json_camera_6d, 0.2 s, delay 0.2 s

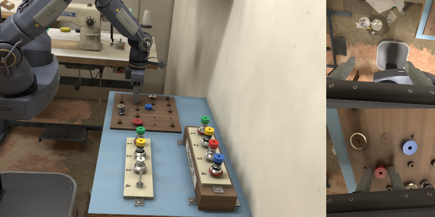R -105 -44 1316, -11 88 46, 6 46 -88, 36. L -235 -403 1441, -11 88 46, 9 47 -88, 110. Base. Camera 1451, 11 -88 -46
{"right": {"position": [-0.105, -0.044, 1.316], "rotation": [0.992, 0.065, 0.106, 0.064, 0.463, -0.884], "gripper": 0.036}, "left": {"position": [-0.235, -0.403, 1.441], "rotation": [0.990, 0.056, 0.126, 0.086, 0.466, -0.880], "gripper": 0.110}, "base": [0.000, 0.000, 0.000]}

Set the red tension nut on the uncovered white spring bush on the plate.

{"right": {"position": [-0.104, -0.044, 1.315], "rotation": [0.992, 0.064, 0.105, 0.064, 0.463, -0.884], "gripper": 0.018}, "left": {"position": [-0.235, -0.403, 1.441], "rotation": [0.991, 0.055, 0.126, 0.086, 0.467, -0.880], "gripper": 0.110}, "base": [0.000, 0.000, 0.000]}
